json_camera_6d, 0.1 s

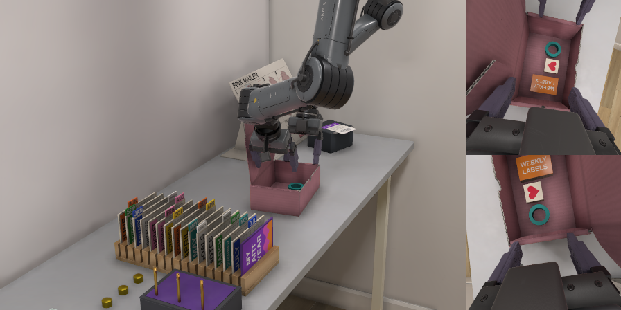R 206 11 1961, -12 99 -1, -93 -11 36, 80. L 120 24 1788, 21 65 73, 93 10 -36, 94. Base. Camera 1552, -3 -94 -34
{"right": {"position": [0.206, 0.011, 1.961], "rotation": [-0.353, -0.050, -0.934, -0.929, -0.106, 0.356], "gripper": 0.080}, "left": {"position": [0.120, 0.024, 1.788], "rotation": [0.308, -0.754, 0.580, 0.928, 0.105, -0.357], "gripper": 0.094}, "base": [0.000, 0.000, 0.000]}

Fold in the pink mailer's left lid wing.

{"right": {"position": [0.206, 0.020, 1.965], "rotation": [-0.356, -0.028, -0.934, -0.928, -0.110, 0.357], "gripper": 0.080}, "left": {"position": [0.143, 0.036, 1.758], "rotation": [0.308, -0.753, 0.582, 0.929, 0.104, -0.356], "gripper": 0.094}, "base": [0.000, 0.000, 0.000]}
